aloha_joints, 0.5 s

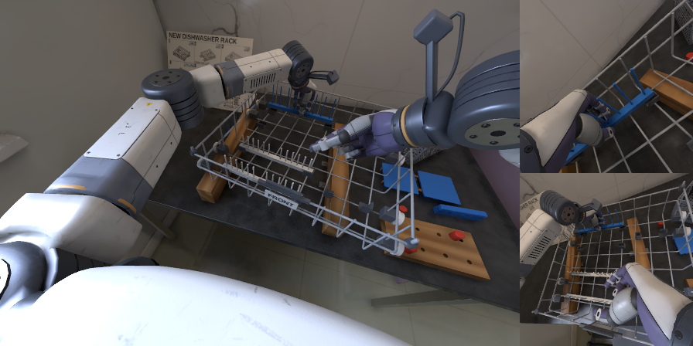R joints 86 47 -62 132 83 -76 128, 415 -19 259, -14 81 -57, 84 -20 -50, 27, tips 16 18 125, 15 76 126, 7 43 74, -10 40 66, -21 39 60. L joints 91 13 -89 57 74 -60 32, 739 30 123, -4 -2 -100, -96 28 3, 9, tips 13 -33 124, 21 -58 125, 4 -57 125, -13 -55 122, -28 -54 110. Torso joints 565. Base. Camera 122 21 510, 59 17 -79, 28 -96 0
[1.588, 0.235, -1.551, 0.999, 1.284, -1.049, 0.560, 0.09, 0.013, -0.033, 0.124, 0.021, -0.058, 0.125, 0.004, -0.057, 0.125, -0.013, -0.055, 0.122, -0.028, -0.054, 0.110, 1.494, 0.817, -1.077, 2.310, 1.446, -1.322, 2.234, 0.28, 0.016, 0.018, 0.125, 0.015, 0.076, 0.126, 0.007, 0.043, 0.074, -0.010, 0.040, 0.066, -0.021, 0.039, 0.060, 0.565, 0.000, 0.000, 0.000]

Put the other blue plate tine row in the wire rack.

[1.580, 0.219, -1.552, 0.981, 1.277, -1.035, 0.550, 0.00, 0.016, -0.052, 0.117, 0.020, -0.047, 0.121, 0.004, -0.052, 0.123, -0.012, -0.051, 0.120, -0.028, -0.054, 0.110, 1.494, 0.817, -1.077, 2.310, 1.447, -1.322, 2.234, 0.28, 0.015, 0.018, 0.125, 0.015, 0.077, 0.126, 0.007, 0.043, 0.074, -0.010, 0.040, 0.066, -0.021, 0.039, 0.060, 0.565, 0.000, 0.000, 0.000]
